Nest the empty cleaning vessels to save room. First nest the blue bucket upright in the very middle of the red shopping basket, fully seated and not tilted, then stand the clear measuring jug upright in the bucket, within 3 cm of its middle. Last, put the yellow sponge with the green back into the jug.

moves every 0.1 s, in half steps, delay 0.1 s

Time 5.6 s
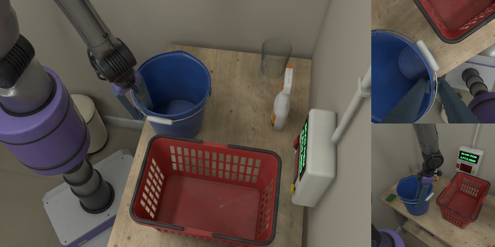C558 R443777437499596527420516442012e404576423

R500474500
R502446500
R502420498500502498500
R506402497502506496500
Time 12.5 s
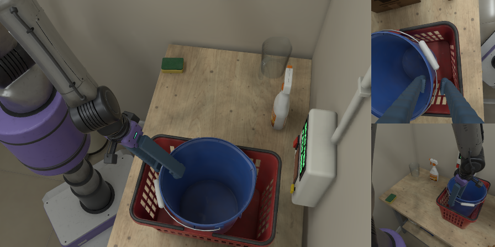C558 R467760377528596509412522541045e388573409

R513426532496482500500
R540454559492470499500
R557478572490464499500
R562492575492464497500
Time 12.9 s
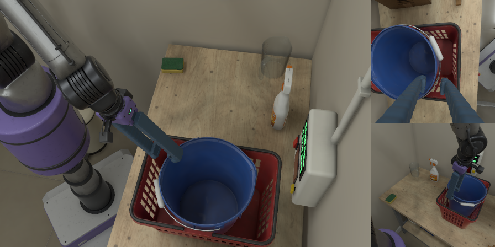C558 R472749386527596508406524525045e383569420

R560498575492464495500
R560500575492464495500
R562504577494464495500
R562506575495464493500
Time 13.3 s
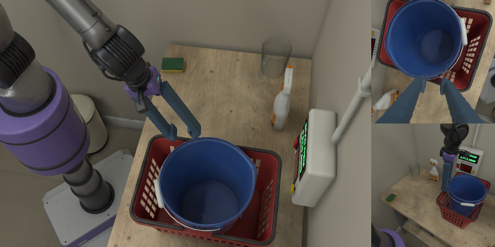C558 R485749402526596507403526497045e390570425

R561510573495464493500
R560508575493464493500
R562512575493466493500
R562514575494466495500
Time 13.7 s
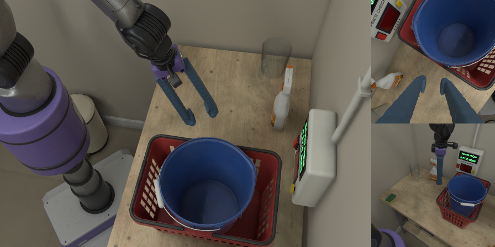C558 R499751419526596507408527470045e399573431

R560514575494464495500
R560514575495464493500
R561514573495464493500
R561514573493464493500
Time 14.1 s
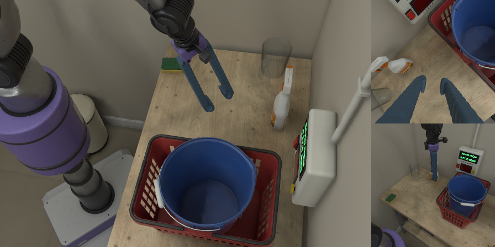C558 R512755435526596507420525445045e410577437

R560518575492464495500
R558518575492464495500
R561518573495464493500
R559516573495466493500
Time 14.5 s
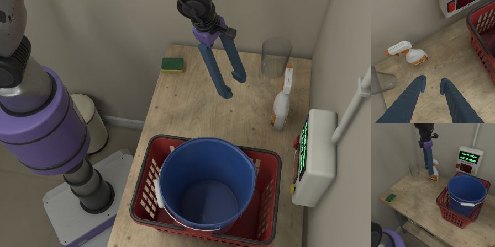C558 R526759451526596506439521424045e422583445

R559516573493466493500
R560516575493464493500
R560518575492464495500
R559518573492466495500
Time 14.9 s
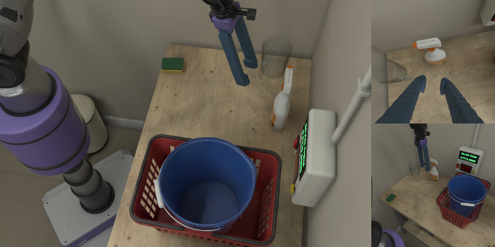C558 R539763468526596506462516409045e433591453

R558518575493466493500
R559516573493464493500
R559516571493464493500
R559518571493466493500
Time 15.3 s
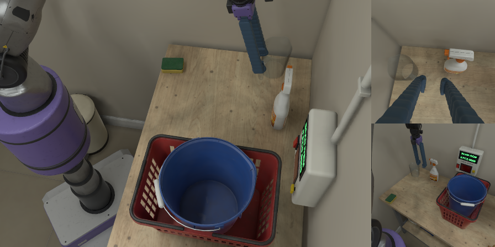C558 R553767484527596506488509401045e443600462

R559522573493466493500
R557528568495468493500
R545540547496478496500
R531544526498488496500
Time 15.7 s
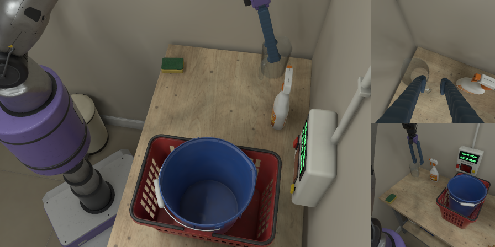C558 R566774499527596506512503401045e453612471

R513526509
R502504502
hold
R498496498
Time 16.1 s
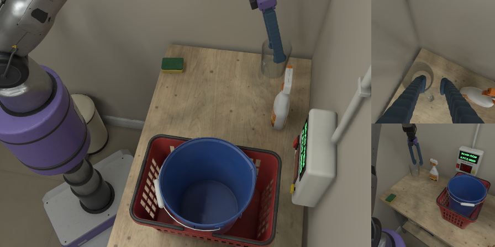C558 R569779502528596507515502401045e455615472

hold
hold
R496496498
R496496496
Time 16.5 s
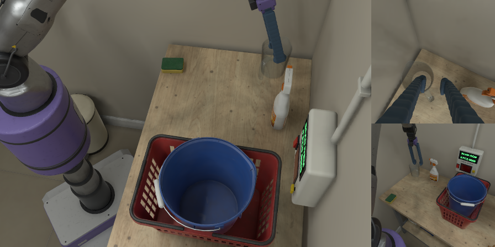C558 R569779502528596507515502401045e454615472

hold
hold
hold
R510522503
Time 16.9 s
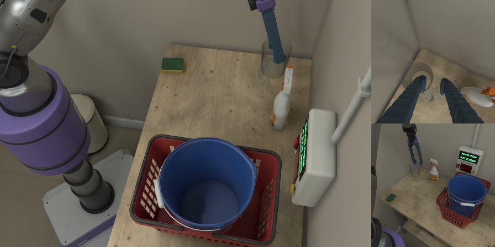C558 R569779501528596507515502401045e454615471

R523550507
R529570509
R523570507
R516556504
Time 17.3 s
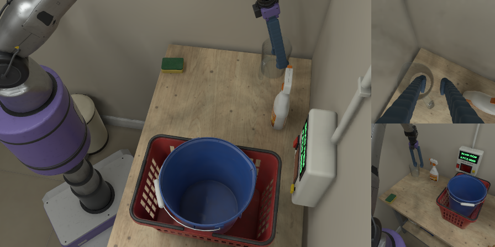C558 R574795503527596506515502401045e463626474

R510540501
R506518501
hold
hold
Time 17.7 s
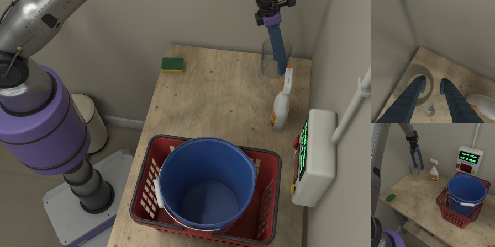C558 R576799503528596507515502401045e465630474

R498496498500500498460
R500498500500500500460
R498496500500500500460
hold
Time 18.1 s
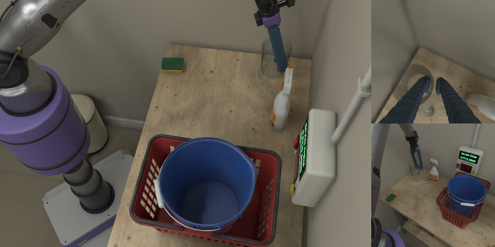C558 R576799503528596507515502401004e465630474

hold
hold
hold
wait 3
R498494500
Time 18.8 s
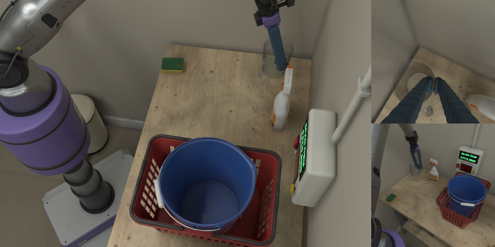C558 R576799503528596506515502401003e465630475

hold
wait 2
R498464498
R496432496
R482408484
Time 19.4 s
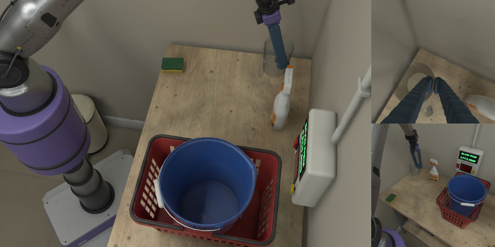C558 R575790503529596507515502401006e462625474

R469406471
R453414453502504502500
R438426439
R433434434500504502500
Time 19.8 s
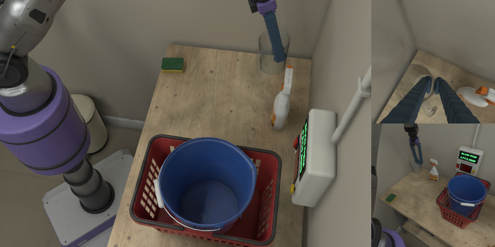C558 R565773492530595507513503401009e451609467

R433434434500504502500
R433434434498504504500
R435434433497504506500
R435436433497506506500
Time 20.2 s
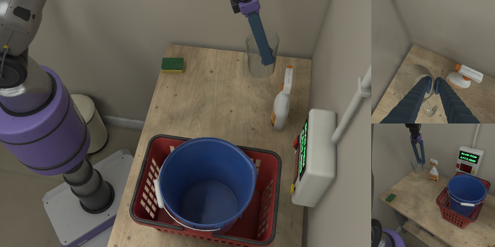C558 R552761480530595506511503401009e436594458

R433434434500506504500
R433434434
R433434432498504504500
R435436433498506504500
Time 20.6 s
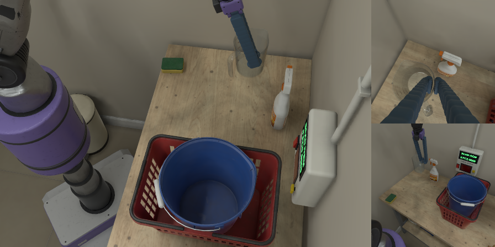C558 R538747465530595505508503400003e420582450

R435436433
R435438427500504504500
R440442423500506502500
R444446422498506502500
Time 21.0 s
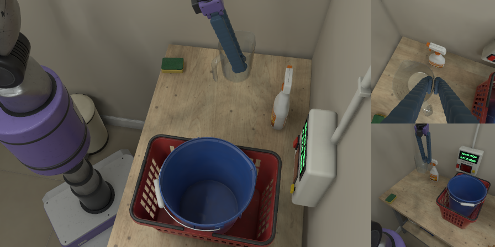C558 R524735449530595505504504400003e403574443

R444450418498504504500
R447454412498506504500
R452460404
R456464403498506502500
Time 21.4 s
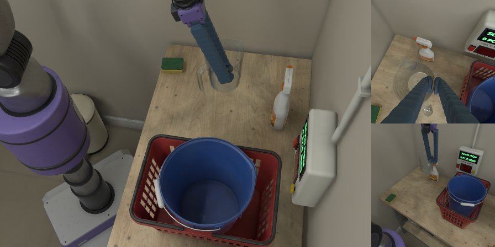C558 R512725431530595504501504400003e389569438

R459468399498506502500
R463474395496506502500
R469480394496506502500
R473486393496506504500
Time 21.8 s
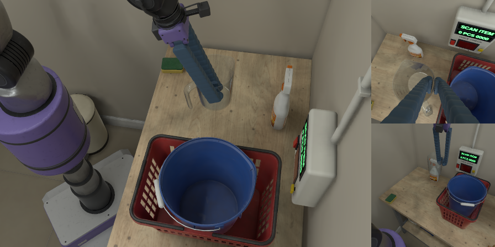C558 R504720408530595503498504400003e382567433

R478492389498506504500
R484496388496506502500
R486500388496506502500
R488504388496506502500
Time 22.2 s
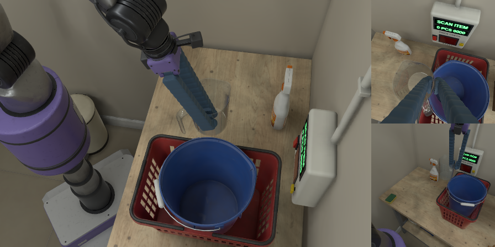C558 R500719382530596502494504400003e383569425

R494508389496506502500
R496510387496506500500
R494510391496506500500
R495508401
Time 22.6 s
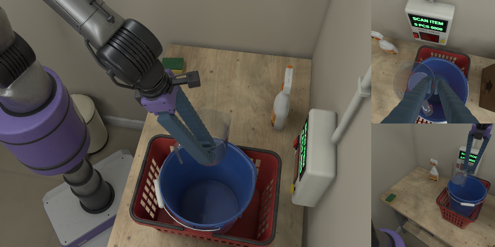C558 R498721361530596501491504400003e388572415

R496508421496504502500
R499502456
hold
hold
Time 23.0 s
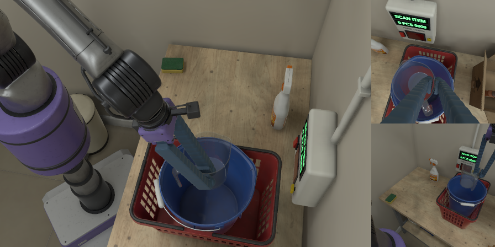C558 R498722350529596499489502401003e391574410

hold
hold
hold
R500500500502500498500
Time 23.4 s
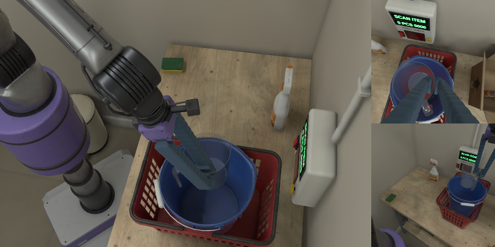C558 R498722350529596499489502401003e391574410

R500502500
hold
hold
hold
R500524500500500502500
